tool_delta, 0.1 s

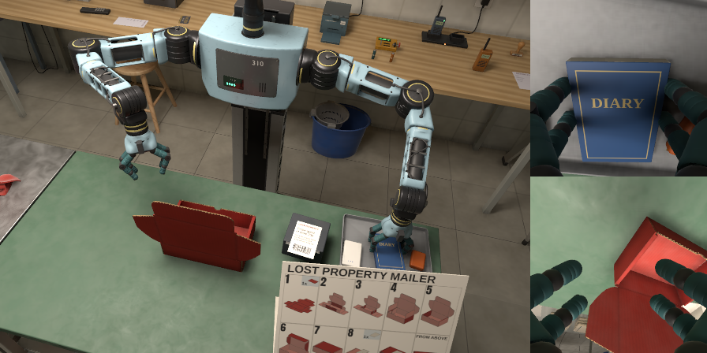R -292 862 787, 12 96 -24, 96 -5 28, 60, tips 19 -38 120, 19 38 120, -19 37 120, -19 -38 120. L 428 1042 682, 0 100 0, 100 0 -5, 78, tips 18 46 131, 19 -48 132, -19 -49 132, -19 46 132. Base. Camera 1882, 3 74 67, 100 -5 0

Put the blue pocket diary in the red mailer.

R500500500500500500501t500500500i500500500m500499500r500500500 L500496479500500502485t500473497i500544492m500544492r500458491 B500500500
